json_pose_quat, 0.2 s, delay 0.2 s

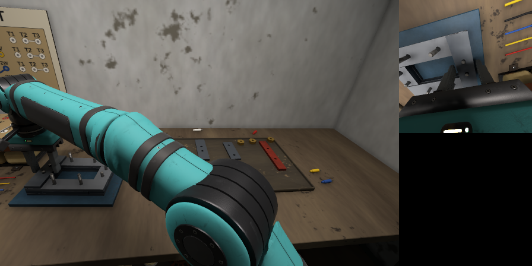R 481 874 54, 0 0 -100, -17 99 0, 48. Camera 53 405 465, 87 6 -48, 11 -99 7
{"arm": {"position": [0.481, 0.874, 0.054], "rotation": [0.001, -0.086, 0.996, -0.002], "gripper": 0.048}}

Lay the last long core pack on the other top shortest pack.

{"arm": {"position": [0.480, 0.874, 0.061], "rotation": [0.000, -0.086, 0.996, -0.003], "gripper": 0.056}}
